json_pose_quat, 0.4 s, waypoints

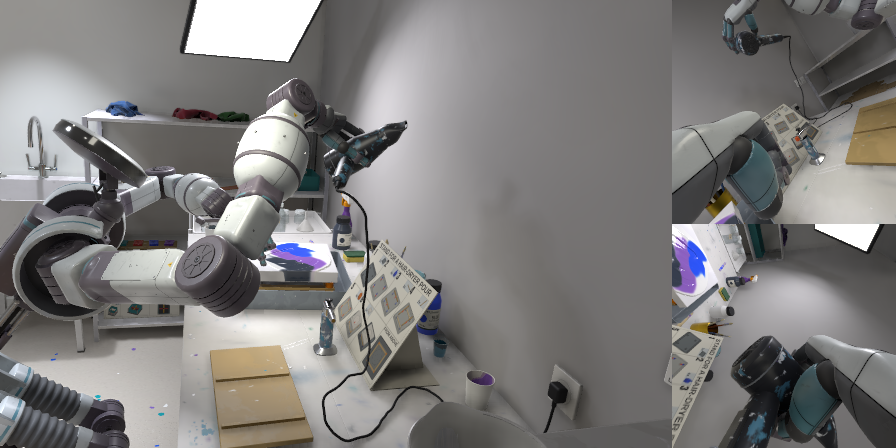R 780 -278 1372, 77 -28 -57, 46 87 19, 60, tips 22 16 153, 31 97 154, 7 96 154. L 607 20 992, 29 -40 -87, -53 69 -49, 0, tips 30 -54 100, 26 -60 154, 9 -54 93. Base. Camera 216 -1467 1560, 37 89 -27, 93 -37 8
{"right": {"position": [0.780, -0.278, 1.372], "rotation": [0.462, 0.256, 0.848, -0.027], "gripper": 0.060, "thumb": [0.022, 0.016, 0.153], "index": [0.031, 0.097, 0.154], "middle": [0.007, 0.096, 0.154]}, "left": {"position": [0.607, 0.020, 0.992], "rotation": [0.076, -0.309, 0.916, -0.243], "gripper": 0.000, "thumb": [0.030, -0.054, 0.100], "index": [0.026, -0.060, 0.154], "middle": [0.009, -0.054, 0.093]}, "base": [0.000, 0.000, 0.000]}

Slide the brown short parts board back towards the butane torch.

{"right": {"position": [0.806, -0.207, 1.374], "rotation": [0.464, 0.233, 0.854, -0.014], "gripper": 0.046, "thumb": [0.024, 0.063, 0.142], "index": [0.029, 0.067, 0.147], "middle": [0.006, 0.080, 0.150]}, "left": {"position": [0.607, 0.020, 0.993], "rotation": [0.077, -0.308, 0.916, -0.244], "thumb": [0.030, -0.055, 0.100], "middle": [0.008, -0.054, 0.093]}, "base": [-0.014, -0.026, -0.048]}
